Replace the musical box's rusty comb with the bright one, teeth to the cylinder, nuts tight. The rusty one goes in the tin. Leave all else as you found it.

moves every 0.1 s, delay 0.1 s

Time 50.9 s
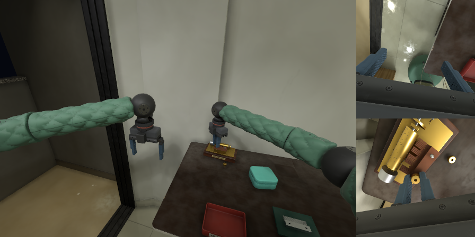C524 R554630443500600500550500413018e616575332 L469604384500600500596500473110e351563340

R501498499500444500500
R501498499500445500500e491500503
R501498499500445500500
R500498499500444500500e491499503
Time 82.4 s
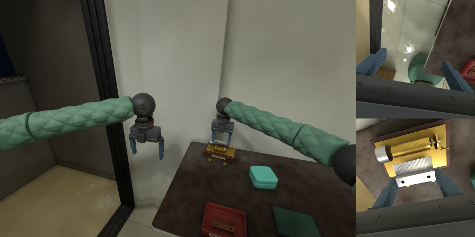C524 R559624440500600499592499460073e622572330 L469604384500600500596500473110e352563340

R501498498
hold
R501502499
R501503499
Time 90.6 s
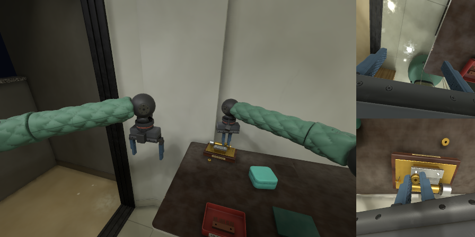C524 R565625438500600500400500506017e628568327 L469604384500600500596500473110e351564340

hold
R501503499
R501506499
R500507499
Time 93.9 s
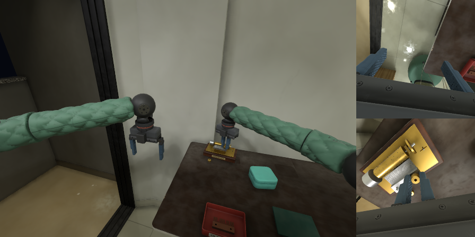C524 R565630438500600500559500419017e627575327 L469604384500600500596500473110e351564341

R501500499500555500500
R501500499500555500500e492507503
R501501499500555500500
R501501499500553500500e492506503
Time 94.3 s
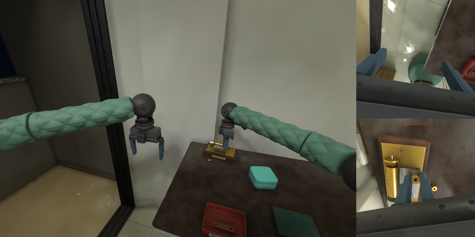C524 R565630438500600500481500402017e627577327 L469604384500600500596500473110e351564341

R501500499500534500500
hold
hold
hold
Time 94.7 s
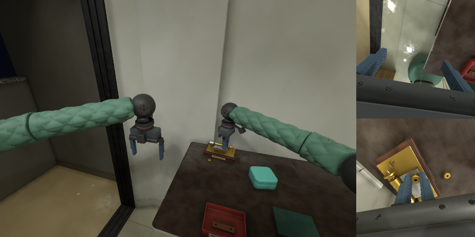C524 R565630438500600500436500423017e627577327 L469604384500600500596500473110e352564341

R501498498
hold
hold
hold
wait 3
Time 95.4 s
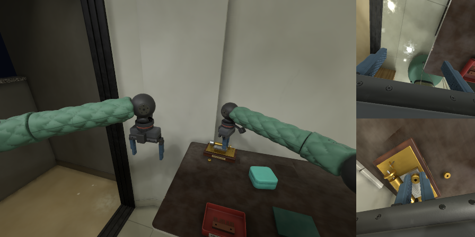C524 R565630438500600500436500423017e627577327 L469604384500600500596500473110e351564340

hold
R501499499500487500510
R501500499500472500500
R501501499500458500500e492501504
R500500499500450500500
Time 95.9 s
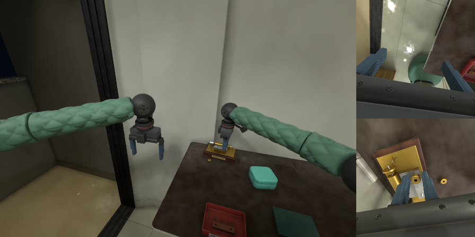C524 R565630438500600500460500408027e627578327 L469604384500600500596500473110e351564341

R500498499500445500500e491498506
R500498499500445500500
R501498499500443501500e492498505
R501498498500443501500
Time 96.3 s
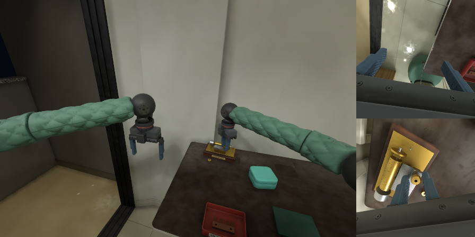C524 R565630438500600500539500408027e627576327 L469604384500600500596500473110e351564340

R501498499500443500500
R500499499500445500500e491502504
R500498499500443500500
R501498498500445500500e493500503
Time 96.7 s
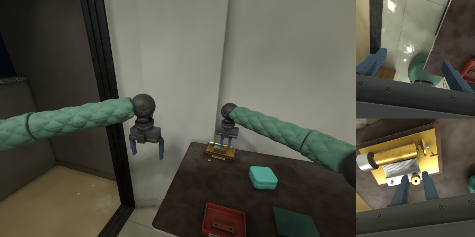C524 R565630438500600500595500469027e627575327 L469604384500600500596500473110e351564340

R500499498500445500500
R500498499500443500500e491498505
R500498499500444500500
R501498499501445500500
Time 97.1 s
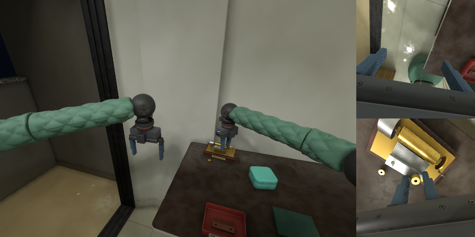C524 R565630438500600499587500550027e627573327 L469604384500600500596500473110e351564340

R501499499500445501500e492502504
R501498499500444500500
R500497499501444500500
R500499498500444500500e492501504
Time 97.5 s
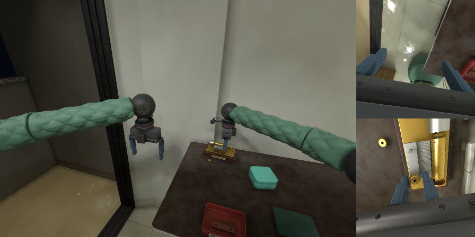C524 R565630438500600500522500598027e627572327 L469604384500600500596500473110e351564340

R501499498500444500500
R500498499500444500500
R500499499500443500500e491500505
R500498499500443500500
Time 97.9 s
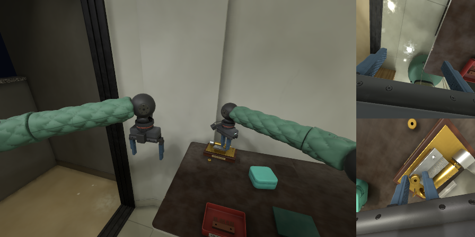C524 R565630438500600500442501582027e627572327 L469604384500600500596500473110e351563340

R501497498500444500500
R501498498500444501500e493504503
R501499499500445501500
R501499499501449500500e492501505
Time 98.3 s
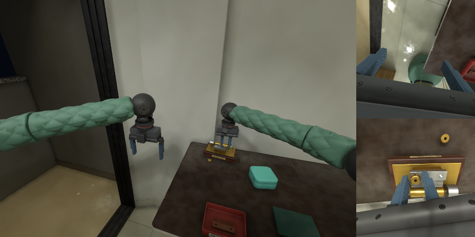C524 R565630438500600499401500512027e627571327 L469604384500600500596500473110e351564340

R500500498501467500500
hold
R500497499500498500500
hold
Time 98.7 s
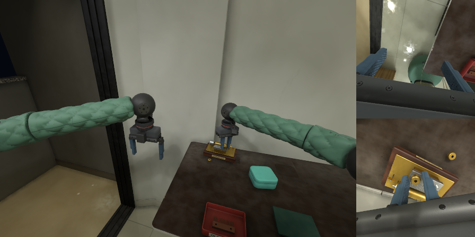C524 R565630438500600500404500472027e628569327 L469604384500600500596500473110e351563340

hold
R501498499500514500484
R501498499500529500500
R501499499500543500500e492506503
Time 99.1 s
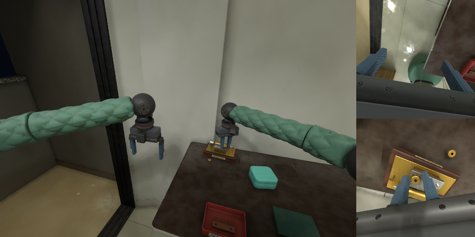C524 R565630438500600500401500485021e627570327 L469604384500600500596500473110e351563340

R501499499500552500500
R501499499500554500500e492506503
R500499499500555500492
R500499499500556500500e491504505
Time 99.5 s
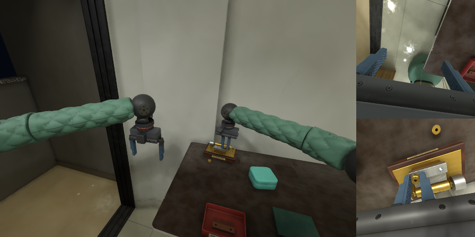C524 R565631438500600500418500557017e627571327 L469605384500600500596500473110e351564341

R500499499500556500500
R500499499500555500500
R500499499500557500500e491505505
R500499499500555500500
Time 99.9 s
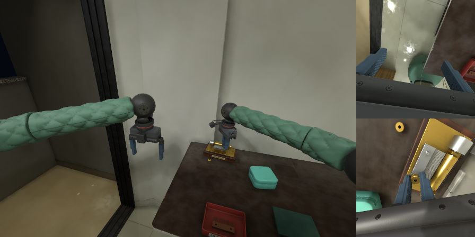C524 R565630438500600500487500599017e627572327 L469604384500600500596500473110e351564341

R500499499500557500500
R500499499500555500500e491505505
R500499499500556500500
R500499499500556500500
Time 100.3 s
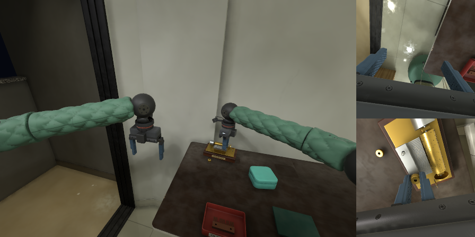C524 R565630438500600500566500575017e627572327 L469604384500600500596500473110e351564341

R500499499500555500500e491504505
R500498499500555500500
R500498499500556500500
R500498499500557500500e492507503
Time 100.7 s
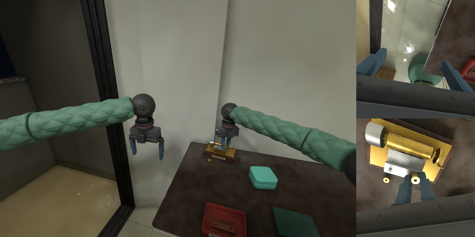C524 R565630438500600500600500502017e627573327 L469604384500600500596500473110e351564341

R501498499500557500500
R501498499500556500500
R501498499500555500500e491505505
R501498499500557500500
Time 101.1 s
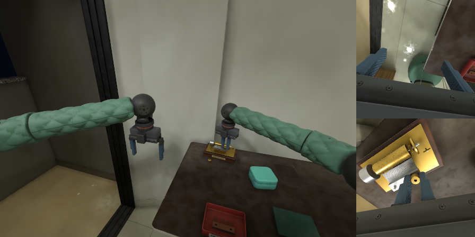C524 R565630438500600500568500427017e627575327 L469604384500600500596500473110e351564340

R501498499500556500500
R501498499500556500500e490505506
R501498499500556500500
R501498499500556500500
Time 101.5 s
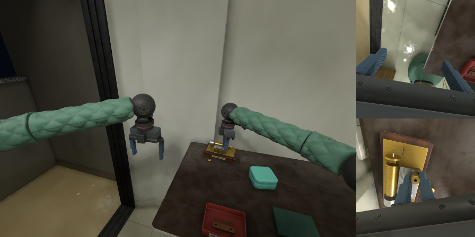C524 R565630438500600500491500400017e627577327 L469604384500600500596500473110e351564340

R501498499500552500500e490505506
R501498499500533500500
R501498499500512500500
hold
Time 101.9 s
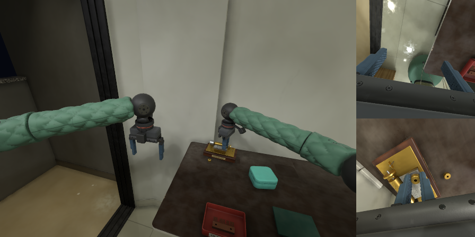C524 R565630438500600500436500423017e627577327 L469604384500600500596500473110e351563340

hold
R501498499500486500510
R501498499500471500500
R501498499500458500500
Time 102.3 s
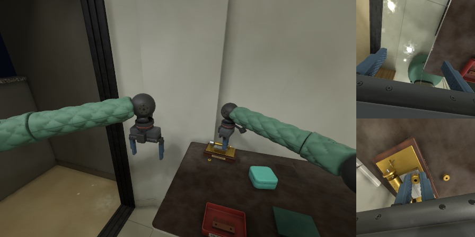C524 R565630438500600500447500415021e627577327 L469604384500600500596500473110e351563340

R500498499500448500500e492498504
R500499498500445500500
R500498498500444500500e492497505
R500499498500443500500
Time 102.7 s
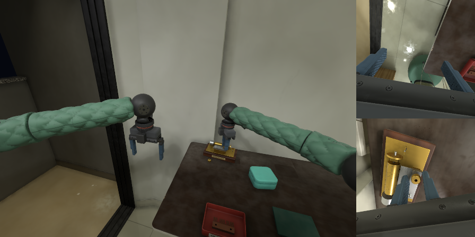C524 R565630438500600500520500402027e627576327 L469604384500600500596500473110e351564340

R501497499500444500500
R501499499500444500500e492500504
R500499499500444500500
R501498499500445500500
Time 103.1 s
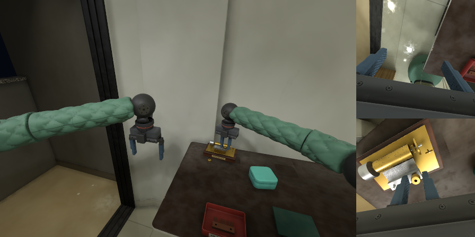C524 R565630438500600500586500449027e627575327 L469604384500600500596500473110e351564340

R500499498500443500500e492502504
R501499498500444500500
R500498499500444500500e491499505
R500498499500444500500
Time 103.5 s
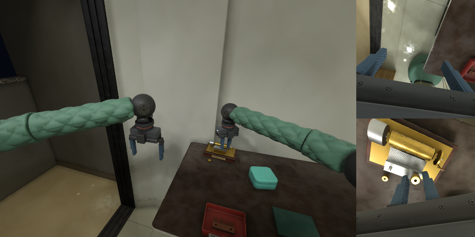C524 R565631438500600500595500530027e627574327 L469604384500600500596500473110e351564340

R500497499500444500500e491500505
R501498499500445500500
R501498499500444500500e492500504
R501499498500444500500
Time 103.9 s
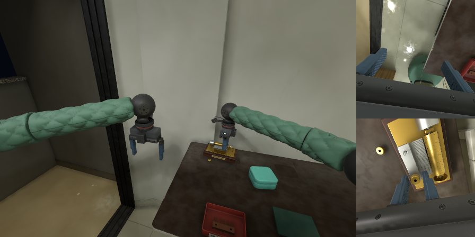C524 R565630438500600500542500591027e627572327 L469604384500600500596500473110e351564340

R501498499500444500500
R500498499500443501500e491502505
R500499499500443501500
R501498498501443500500e494500503
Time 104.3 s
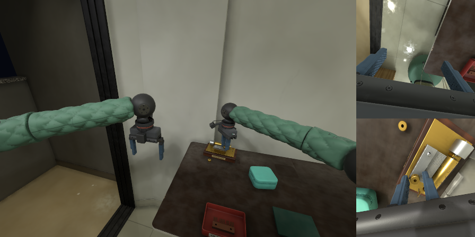C524 R565630438500600499460500592027e627572327 L469604384500600500596500473110e351564340

R500499498501444500500
R500497499500445500500
R500499499500444500500e491501505
R501499499500445500500
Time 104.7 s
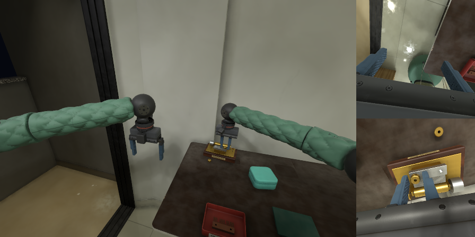C524 R565630438500600500405500532027e627571327 L469604384500600500596500473110e351564340

R501498498500447500500
R500498499500466500500
R501498499
hold
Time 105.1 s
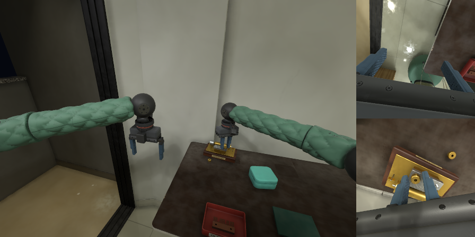C524 R565630438501600500404500472027e627570327 L469604384500600500596500473110e351563340

hold
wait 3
R501499498
hold
R500498498
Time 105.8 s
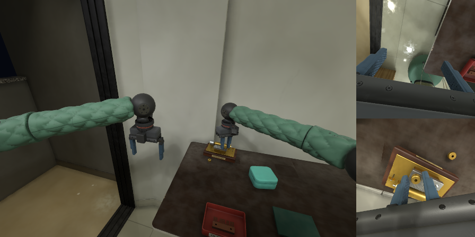C524 R565630438501600500404500472027e627570327 L469604384500600500596500473110e351563340

hold
hold
R501499499500513500484e492501504
R501499499500528500500
R501498499501542500500
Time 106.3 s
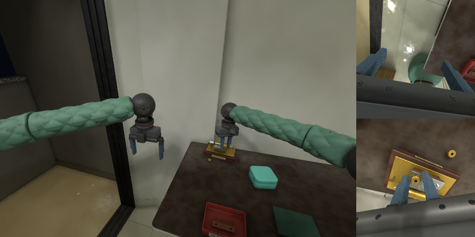C524 R565630438501600499401501486027e627569327 L469603384500600500596500473110e351563341

R500497499501551500500e492505504
R501497499500555500500
R500497499500555500500
R501497499500557500500e492506503
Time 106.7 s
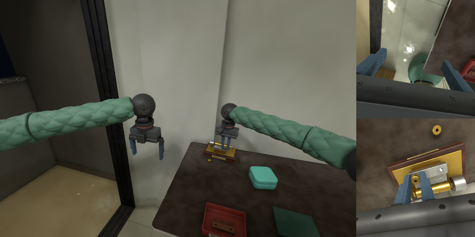C524 R565631438500600500418501557018e627571327 L469604384500600500596500473110e351563340

R501497498500557500490
R501497498500555500500e493503503
R501497498500556500500
R501497498500556500500
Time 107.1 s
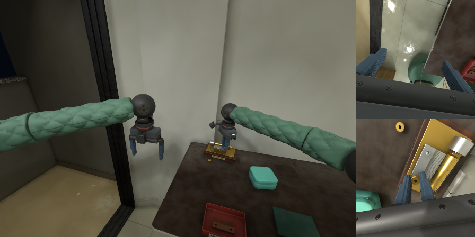C524 R565631438500600500487500599018e627571327 L469604384500600500596500473110e351563340

R501497498500556500500e492504504
R501497498500557500500
R501497498500557500500
R501497498500557500500e491506505
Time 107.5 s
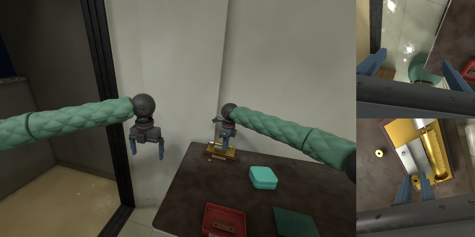C524 R565631438500600500566500575018e628572327 L469604384500600500596500473110e351563340

R501497498500555500500
R501497498500556500500e491505505
R501497498500555500500
R500497498500556500500e490505506
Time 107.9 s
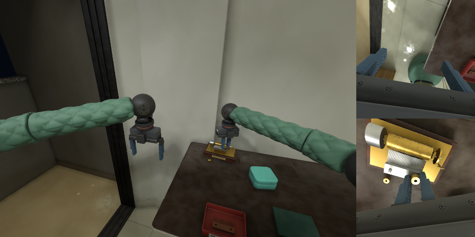C524 R565631438500600500600500502018e628574326 L469604384500600500596500473110e351563340

R500497498500556500500
R500497498499556500500e489505506
R501497498499556500500
R500497498500555500500
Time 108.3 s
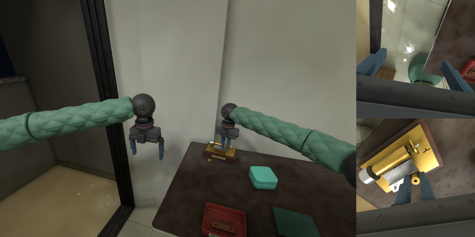C524 R565630438500600500568500427018e627575326 L469604384500600500596500473110e351563340

R500497498500556500500e492505503
R500497498500556500500
R500497498500555500500
R500497498500556500500e491507504
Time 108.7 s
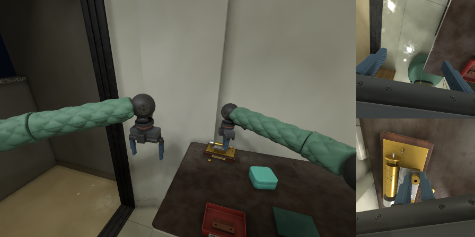C524 R565631438500600500492500400018e627576326 L469604384500600500596500473110e351563340

R500497498500553500500
R500497498500532500500
R500497498500511500500
hold
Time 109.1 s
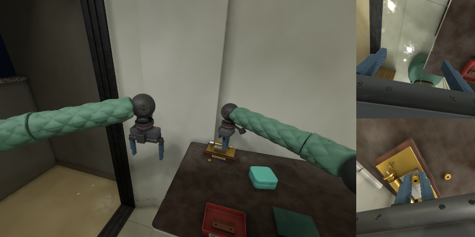C524 R565631438500600500436500423018e627578326 L469604384500600500596500473110e351564340

hold
R500497498500486500510e491498506
R500497498500471500500
R500497498500458500500
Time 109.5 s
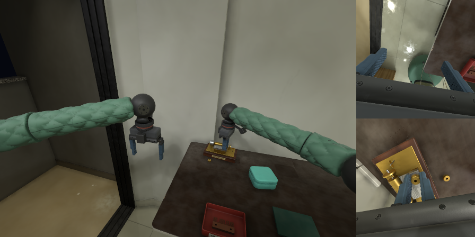C524 R565631438500600500447500415018e627578326 L469604384500600500596500473110e351564340

R500497498500448500500e491499506
R501498499500444500500
R501498500500444500500e491499505
R501499499500444500500
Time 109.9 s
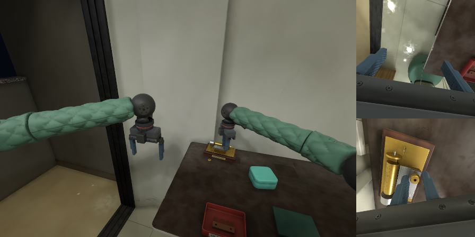C524 R565630438500600500520500402028e627576327 L469604384500600500596500473110e351564341

R501498499500444500500e491499506
R500499498500445500500
R500498499500444500500e491500505
R501499498500443500500
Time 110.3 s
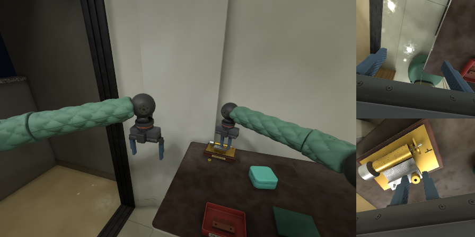C524 R565630438500600500586500449028e627574327 L469604384500600500596500473110e351564340

R501498499500444500500e492500504
R500499499500444500500
R500498499500445500500e491500505
R500498498500444500500
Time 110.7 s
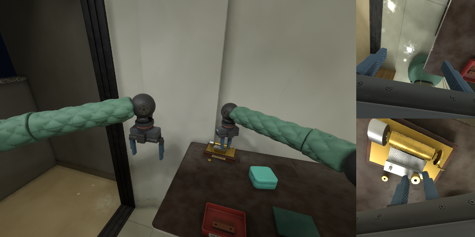C524 R565630438500600500595500530028e627573327 L469604384500600500596500473110e351564340

R501497499500444500500e492500504
R501499499500443500500
R501498499500443500500e492500504
R500498498500444500500
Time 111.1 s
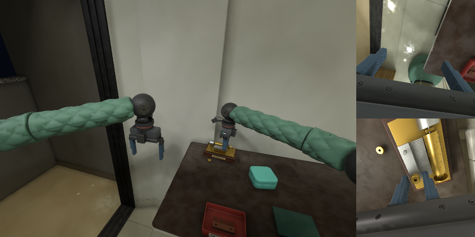C524 R565630438500600500541500591028e627572327 L469604384500600500596500473110e351564340

R500498499500445500500
R500499498500444500500e492502504
R501498499500444501500
R501497499500445501500e493501503
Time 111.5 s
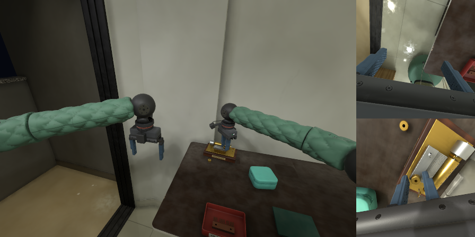C524 R565630438500600500460500592028e627571327 L469604384500600500596500473110e351564340

R500499498500443500500
R500498499501443500500
R500499499501443500500e492501505
R501499498500445500500
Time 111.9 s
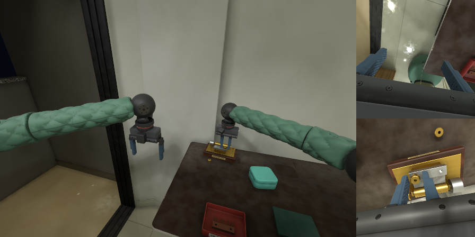C524 R565630438500600500405500530028e627571327 L469604384500600500596500473110e351563340

R501498499500449500500
R501498499500468500500
hold
hold
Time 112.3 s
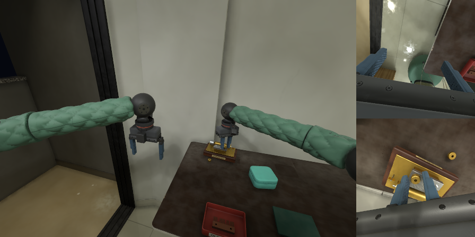C524 R565630438501600500404500472028e627570327 L469604384500600500596500473110e351563340

hold
R500498499500514500484e492503503
R500498499500529500500
R500498499500542500500e492503503
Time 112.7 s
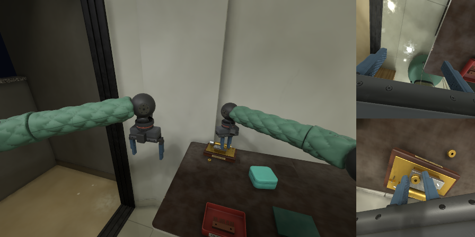C524 R565630438501600500401500486028e627570327 L469604384500600500596500473110e351564340

R501499498500551500500
R501499498500555500500e493505503
R501499499500555500500
R501499499500556500493e491505505
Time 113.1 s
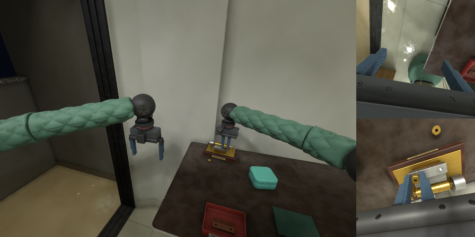C524 R565630438500600500417500556017e627571327 L469604384500600500596500473110e351564340

R501499499500557500500
R501499499500557500500
R501499499500556500500e492505504
R501500498500555500500
